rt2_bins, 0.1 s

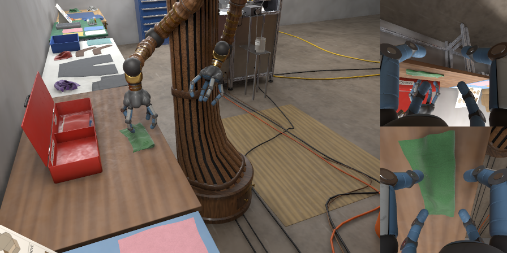R -132 -578 927, 0 0 -100, 100 6 0, 110, tips 0 -65 179, 65 0 179, 0 65 179, -65 0 179. L 55 -262 959, -13 -58 -81, 81 41 -42, 99, tips 0 60 179, 59 0 179, 0 -59 179, -60 0 179. Base. Camera 654 -1505 1599, -42 75 -51, 88 47 -3

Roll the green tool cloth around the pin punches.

0 127 127 122 128 128 130 99 128 127 128 128 128 128 128 128 128 127 128 128 128 128 128 128 128 128 125 128 128 128 128 128 128 128 128 128 128 128 128 128 128 128
